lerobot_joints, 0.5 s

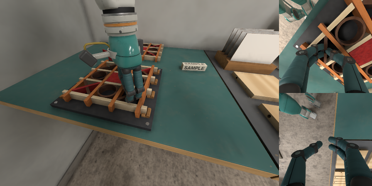R joints 86 53 -77 130 85 -84 64, 313 -101 919, 0 1 -100, 86 51 0, 15, tips 0 -17 145, 12 15 147, -12 16 146. L joints 89 74 -101 135 77 -60 -29, 303 212 855, -1 -7 -100, 33 94 -7, 0, tips 0 8 145, 12 -9 146, -12 -8 146. Torso joints 480. Base. Head 42 42. Camera 170 56 1042, 55 50 -67, 67 -74 0
{"right_j1.pos": 86.3, "right_j2.pos": 53.2, "right_j3.pos": -76.6, "right_j4.pos": 130.2, "right_j5.pos": 84.9, "right_j6.pos": -83.7, "right_j7.pos": 64.3, "right_grip.pos": 12, "right_thumb_x.pos": 0.0, "right_thumb_y.pos": -16.8, "right_thumb_z.pos": 144.9, "right_index_x.pos": 11.5, "right_index_y.pos": 15.5, "right_index_z.pos": 146.5, "right_middle_x.pos": -11.5, "right_middle_y.pos": 15.7, "right_middle_z.pos": 146.5, "left_j1.pos": 89.4, "left_j2.pos": 74.4, "left_j3.pos": -101.4, "left_j4.pos": 134.7, "left_j5.pos": 77.2, "left_j6.pos": -59.7, "left_j7.pos": -28.9, "left_grip.pos": 0, "left_thumb_x.pos": 0.0, "left_thumb_y.pos": 8.5, "left_thumb_z.pos": 144.8, "left_index_x.pos": 11.5, "left_index_y.pos": -9.0, "left_index_z.pos": 146.5, "left_middle_x.pos": -11.5, "left_middle_y.pos": -8.5, "left_middle_z.pos": 146.2, "t1.pos": 480.5, "forward.pos": 0.0, "left.pos": 0.0, "turn_left.pos": 0.0, "pan.pos": 42.1, "tilt.pos": 41.9}

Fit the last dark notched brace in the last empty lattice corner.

{"right_j1.pos": 86.3, "right_j2.pos": 53.2, "right_j3.pos": -76.6, "right_j4.pos": 130.3, "right_j5.pos": 84.9, "right_j6.pos": -83.7, "right_j7.pos": 64.4, "right_grip.pos": 12, "right_thumb_x.pos": 0.0, "right_thumb_y.pos": -16.8, "right_thumb_z.pos": 144.9, "right_index_x.pos": 11.5, "right_index_y.pos": 15.4, "right_index_z.pos": 147.0, "right_middle_x.pos": -11.5, "right_middle_y.pos": 15.9, "right_middle_z.pos": 146.8, "left_j1.pos": 92.1, "left_j2.pos": 78.3, "left_j3.pos": -100.0, "left_j4.pos": 135.0, "left_j5.pos": 82.8, "left_j6.pos": -61.2, "left_j7.pos": -35.8, "left_grip.pos": 10, "left_thumb_x.pos": 0.0, "left_thumb_y.pos": 16.4, "left_thumb_z.pos": 145.1, "left_index_x.pos": 11.5, "left_index_y.pos": -16.0, "left_index_z.pos": 147.0, "left_middle_x.pos": -11.5, "left_middle_y.pos": -15.4, "left_middle_z.pos": 146.6, "t1.pos": 480.5, "forward.pos": 0.2, "left.pos": 0.0, "turn_left.pos": 0.0, "pan.pos": 42.0, "tilt.pos": 41.8}
